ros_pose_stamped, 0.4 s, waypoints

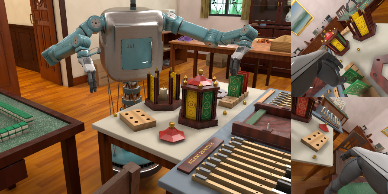R 474 -346 150, 0 0 -100, 100 0 0, 96, tips 15 -12 123, 21 106 124, 4 106 125. L 578 397 167, 1 0 -100, -51 86 0, 26, tips 15 -26 124, 21 -68 126, 4 -67 126. Base. Camera 1723 -533 544, -88 32 -34, 35 94 -1
right_pose: {position: {x: 0.4738, y: -0.3462, z: 0.1500}, orientation: {x: -0.707, y: -0.708, z: 0.001, w: 0.000}}
right_gripper: {position: 0.0960}
right_thumb: {thumb_x: 0.0150, thumb_y: -0.0120, thumb_z: 0.1231}
right_index: {index_x: 0.0212, index_y: 0.1056, index_z: 0.1243}
right_middle: {middle_x: 0.0040, middle_y: 0.1063, middle_z: 0.1253}
left_pose: {position: {x: 0.5776, y: 0.3973, z: 0.1668}, orientation: {x: -0.267, y: 0.964, z: 0.000, w: 0.003}}
left_gripper: {position: 0.0261}
left_thumb: {thumb_x: 0.0148, thumb_y: -0.0263, thumb_z: 0.1244}
left_index: {index_x: 0.0213, index_y: -0.0675, index_z: 0.1257}
left_middle: {middle_x: 0.0037, middle_y: -0.0672, middle_z: 0.1258}
base: {forward: 0.0000, left: 0.0000, turn_left: 0.000}

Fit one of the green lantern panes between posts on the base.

right_pose: {position: {x: 0.4738, y: -0.3459, z: 0.1498}, orientation: {x: -0.707, y: -0.707, z: 0.001, w: 0.000}}
left_pose: {position: {x: 0.5770, y: 0.3965, z: 0.1528}, orientation: {x: -0.263, y: 0.965, z: 0.000, w: 0.003}}
left_gripper: {position: 0.0168}
left_thumb: {thumb_x: 0.0148, thumb_y: -0.0323, thumb_z: 0.1244}
left_index: {index_x: 0.0213, index_y: -0.0615, index_z: 0.1257}
left_middle: {middle_x: 0.0037, middle_y: -0.0612, middle_z: 0.1258}
base: {forward: 0.0000, left: -0.0001, turn_left: 0.000}
